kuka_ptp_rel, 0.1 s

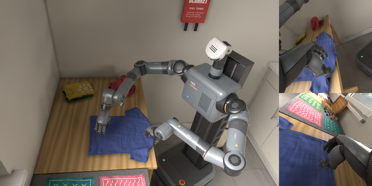R joints 39 63 -42 99 74 -52 -2, 631 -239 87, 0 1 -100, 78 63 0, 40, tips 17 18 124, 26 75 125, 6 75 124, -15 75 121. L joints 58 53 -69 125 85 -53 -21, 408 -27 85, -1 0 -100, 15 99 0, 40, tips 17 -19 123, 26 -75 125, 6 -75 125, -15 -75 121. Torso joints 577. Base. Camera 1010 575 1156, -46 -61 -65, -83 55 8

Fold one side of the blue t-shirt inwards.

R: PTP_REL {A1 -0.01, A2 0.04, A3 0.00, A4 0.12, A5 -0.08, A6 -0.01, A7 0.11}
R: GRIP(40.4)
L: PTP_REL {A1 -0.04, A2 0.09, A3 0.02, A4 0.10, A5 -0.01, A6 0.03, A7 0.00}
L: GRIP(40.1)
SET_base({forward 0.7, left 0.0, turn_left 2.25})
